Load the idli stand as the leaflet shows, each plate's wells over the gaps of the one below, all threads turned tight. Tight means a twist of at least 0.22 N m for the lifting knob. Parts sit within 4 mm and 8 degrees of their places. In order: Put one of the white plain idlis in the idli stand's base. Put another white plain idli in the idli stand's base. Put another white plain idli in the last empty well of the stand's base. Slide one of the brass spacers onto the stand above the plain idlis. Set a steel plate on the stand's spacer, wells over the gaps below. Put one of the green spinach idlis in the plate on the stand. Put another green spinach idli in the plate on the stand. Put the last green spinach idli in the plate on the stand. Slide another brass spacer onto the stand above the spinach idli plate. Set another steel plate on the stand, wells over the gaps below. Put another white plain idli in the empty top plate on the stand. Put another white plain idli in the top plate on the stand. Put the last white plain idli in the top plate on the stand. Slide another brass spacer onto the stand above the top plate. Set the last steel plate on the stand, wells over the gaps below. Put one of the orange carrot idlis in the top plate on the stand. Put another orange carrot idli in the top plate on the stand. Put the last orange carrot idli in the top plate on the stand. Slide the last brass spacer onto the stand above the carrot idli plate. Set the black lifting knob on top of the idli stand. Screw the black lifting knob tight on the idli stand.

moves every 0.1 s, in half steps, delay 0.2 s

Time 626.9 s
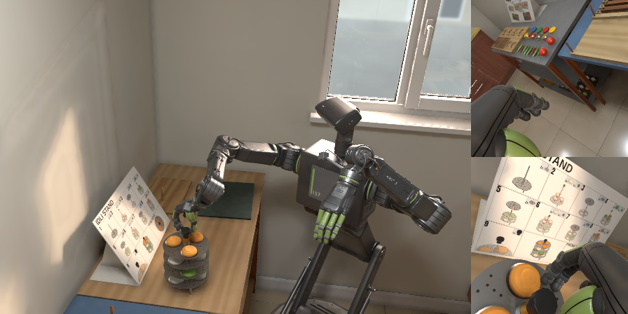C527 R462737585500600500418500558039t515520624i524574625m507574625r490540566l478540559e495688646 L572691525501600501563499578096t515512623i521394624m504394625r487393622l472396602e650685537

R503498505499404498500e472498588
R501496502499398498500
R501498502500398500500
R501500502500398500500
R502498501498398499500e488528567
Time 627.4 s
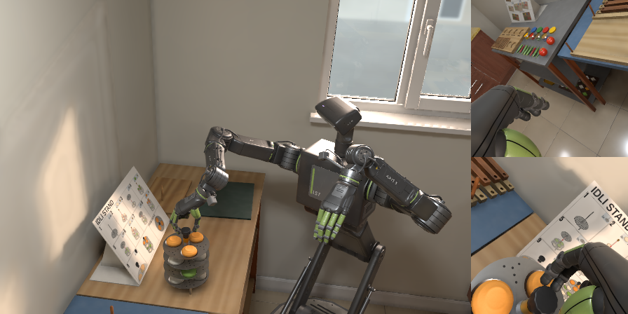C527 R463737585500600500401500483039t515520624i524574625m507574625r490540566l479539560e488688666 L572690525501600501563499578096t515512623i521394624m504394625r487393622l472396602e650685537

R502498501498404499500
R499496502498412499500
R499498502499416498500
R499498502500416500500
R500496500499412502500e493542465
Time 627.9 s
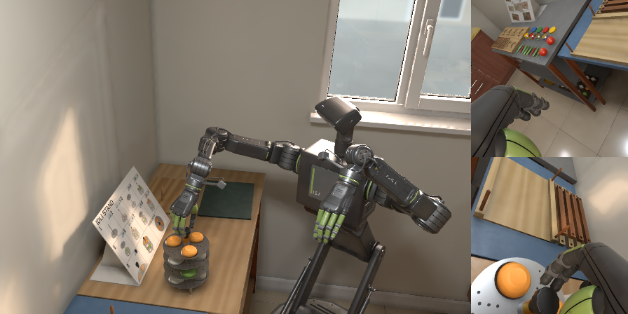C527 R463737585500600500454500411039t515520624i524574625m507574625r490540566l479539560e484695682 L571691525501600501563499578096t515512623i521394624m504394625r487393622l472396602e650685537

R500496500500406500500
R499500502500408500500t500501500
R502498501498424499500t501506500i499497500m500498500r500500499l500500499
R504498501500446500500t500505500i500495500m500496500r499500500l500500499
R503498503499474502500t500504500m500496500l500501500
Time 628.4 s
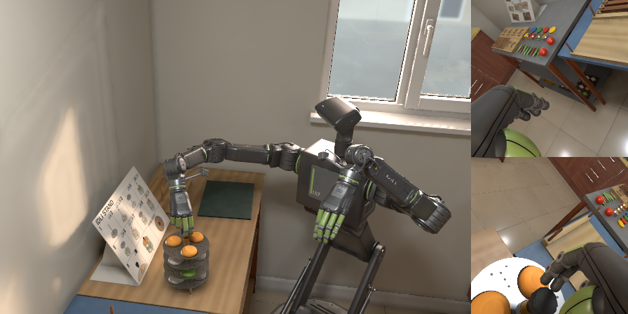C527 R462737585500600500542500409038t515520624i524573625m507574625r490540566l479539560e484704668 L571691525501600501563499578096t515512623i521394624m504394625r487393622l472396602e650685537

Rt500501500i500495500m500496500r500500501l500500501
Rt500499500i500495500m500496500
Rm500495500
Rt500504499i500499499m500499499r500500499l500500499
Rt501510498i499497499m499497499r500500497l500500498
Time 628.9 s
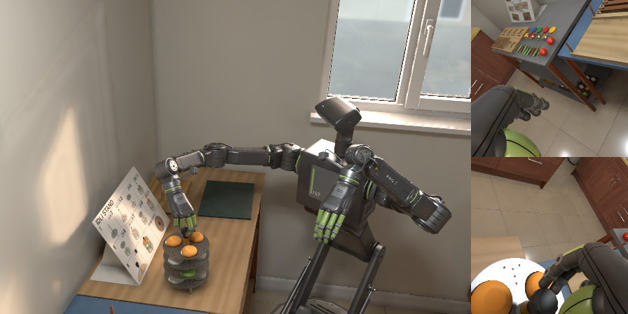C527 R463737585500600499557499418029t515523624i524567626m507569625r490540566l479539560e485704664 L571691525501600501563499578096t515512623i521394624m504394625r487393622l472396602e650685537

Rt501514497i499495498m499496498l501500497
R501496502500506500500m500495498r500500497
R502498501500526500500i499493499m500494498r500500497l501501497
R502498501500550500500r500500497
R502496501500572500500r500500497l500500498
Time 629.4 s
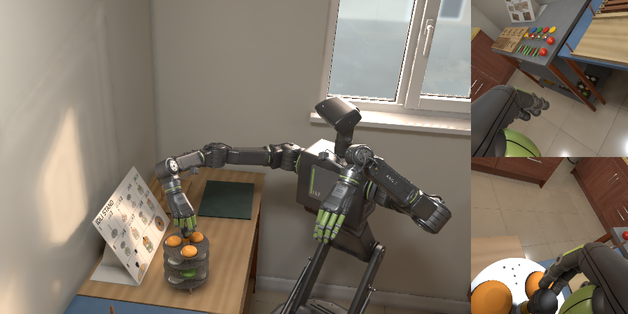C527 R462737585500600500556500417026t515526624i524567625m506568625r490540563l479539557e485705665 L571691525501600501563499578096t515512623i521394624m504394625r487393622l472396602e650685537

R504498501500586500500i499494498r500500497l500500498
R504498501500590500500e501478550
R504498501500588500500r500501497l500501498
R504498501500588500500
R504498501500592500500
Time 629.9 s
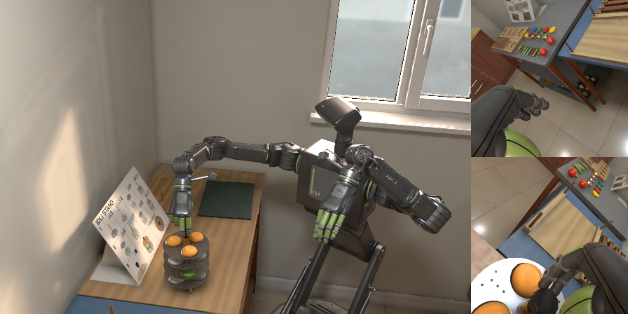C527 R463737585500600500492500400026t514526624i524566625m506568625r490540559l479540554e483702680 L571691525501600501563499578096t515512623i521394624m504394625r487393622l472396602e650685537

R504498501500596500500r499501499l500501499
R504498501500600500500e507470450
R504498501500604500500
R504498501502606501500i499493498r500502499
R502498501502608499500e523482401
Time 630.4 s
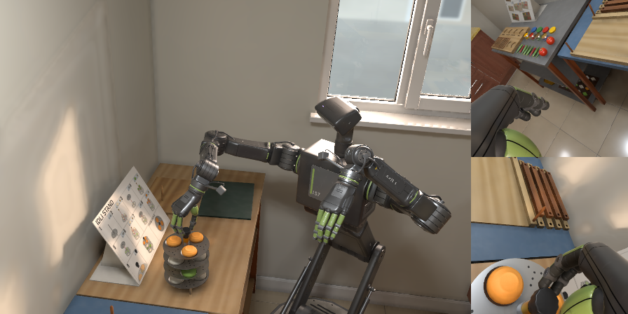C527 R463737584500600499418500443026t514526624i524566625m506568625r490541557l478541552e484696676 L571691525501600501563499578096t515512623i521394624m504394625r487393622l472396602e650685537

R501498502502608499500
R503498503502602501500e535490402
R503498503502584501500e537486417
R503498503502562501500t501507499i499496499m500496499e538476438
R503498503500536500500t500502500i500499500m500499500
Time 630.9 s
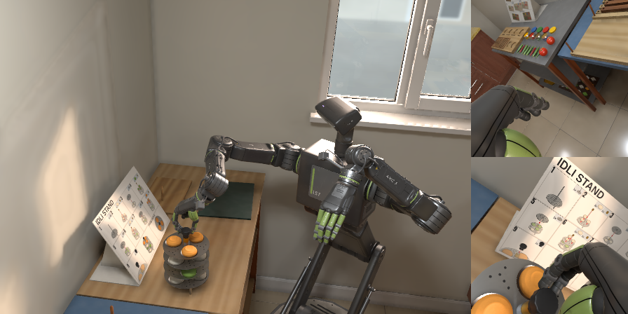C527 R462737584500600499407500537026t514526624i524566625m506568625r490543556l478542551e491691652 L571691525501600501563499578096t515512623i521394624m504394625r487393622l472396602e650685537

R503498503500518500500t500498500i500501500m500502500
Rt500496500i500503500m500503500
Rt500495500i500504500m500504500e506494493
R501498502t500497500m500503500
Rt500498500i500503500r500499501l500499501
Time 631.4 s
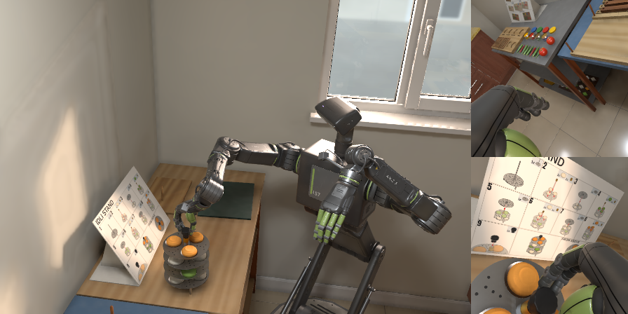C527 R463737584500600500424500565032t514523624i525569625m506571625r490543556l478542551e496688643 L571691525501600501563499578096t515512623i521394624m504394625r487393622l472396602e650685537

R500498500500490500500i499502500m500501500r500499502l500498504
R500498500500462500500t501499500i499502500r500498506l500499503
R501496502498434499500r500499504l501498503
R503496503499412498500r500499507l501498503
R503498505501400498500l501499503e470498589
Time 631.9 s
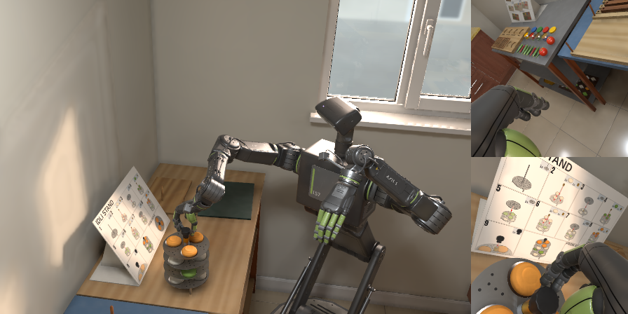C527 R463737584500600501416499555037t514521624i524573625m506573625r490542559l478540554e495687646 L572691524501600501563499578096t515512623i521394624m504394625r487393622l472396602e650685537

R503498503500396500500r500499503
R503498503498396499500r500500501l500500501
R501498502498396499500r500500501l500500501e482526582
R499498502500398500500l500500501
R500496500500404500500
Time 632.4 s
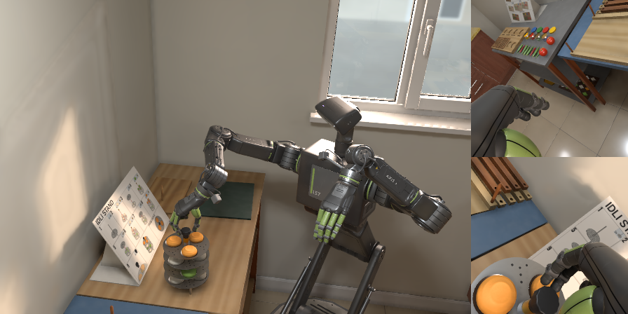C527 R463737584500600500406500466038t515520624i524574625m506573625r490540565l479538558e487688670 L572691525501600501563499578096t515512623i521394624m504394625r487393622l472396602e650685537

R499498502499410498500l501501501
R499500502499414498500
R499498502498416499500
R500496500499414502500e492540467
R500496500499408502500e493552440
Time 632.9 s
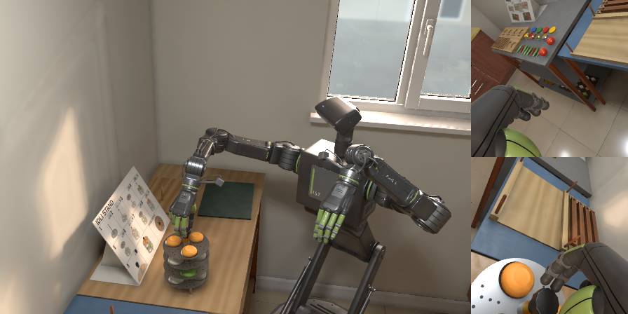C527 R463737584500600500468501405038t515520624i524574625m506573625r490540566l479539559e484697681 L571691525501600501563499578096t515512623i521394624m504394625r487393622l472396602e650685537

R501500502500408500500
R501502502500424500500t500505500i500498500m500498500r500500499l500500499
R502496501500444500500t500504500i500495500m500495500r500499500l499500500
R504496501500470500500t500504500r500499500l500500501
Rt500499500i500495500m500495500r500500501l500500501
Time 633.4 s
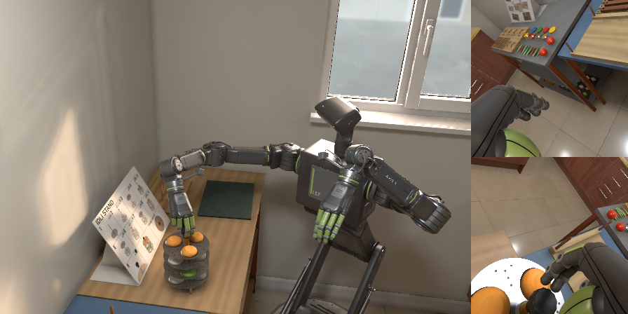C527 R462737584500600500546500411037t515521624i524573625m506573625r490540566l479539559e484706668 L571691525501600501563499578096t515512623i521394624m504394625r487393622l472396602e650685537

Ri500495500m500495500r500501500
Rt500502500i500499500m500499500
Rt500507499i499499499m500499499r500500498l500500498
R501498502t501512498i499497499m500497498r500500497l501500497
Rt501512497i499495499m500495498r500500497
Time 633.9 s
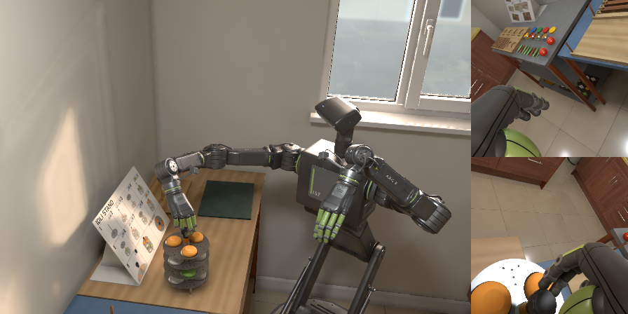C527 R463737584501600500557499418029t515522624i524567625m506567626r490540566l479539560e485705663 L571691525501600501563499578096t515512623i521394624m504394625r487393622l472396602e650685537

R502498501499504502500t501512497i500494498m500494498r500500497l501501497
R502498501499524502500i500493498r500500497
R504498501500548500500r500500497l500500498
R504498501500572500500r500500497l500500498
R504498501500588500500i499495499l500500498
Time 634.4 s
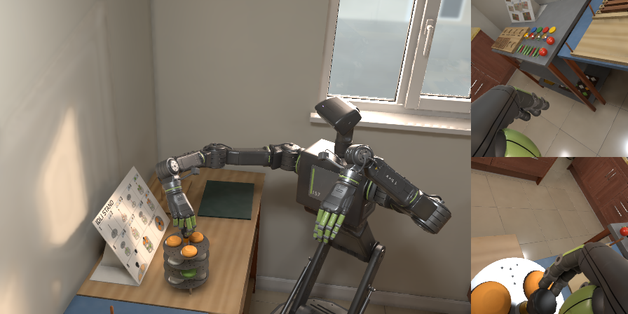C527 R462737585500600500550500414026t515525624i524566625m506566625r490540562l479540556e484706666 L571691525501600501563499578096t515512623i521394624m504394625r487393622l472396602e650685537

R504498501500592500500r500501497l500501498e499482549
R506498502500590500500
R506498500498588499500
R506498500500590500500r499501499l500501498
R504498499500594500500e505474468
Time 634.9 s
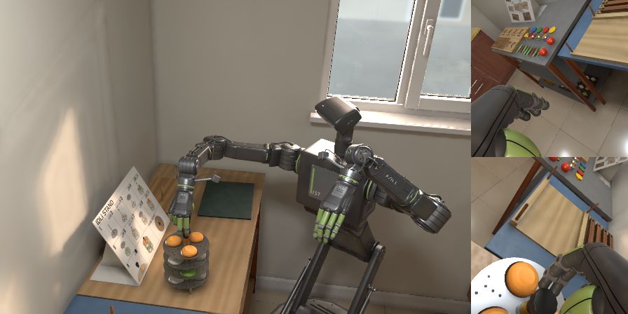C527 R462737585500600500475500403026t514525624i524566625m506567625r490541558l479541553e483703681 L571690525501600501563499578096t515512623i521394624m504394625r487393622l472396602e650685537

R504498499500600500500
R504498499502604501500t504511498m499493498r500501499
R504498499502606499500e516476411
R504498499502608501500
R504498499502608501500
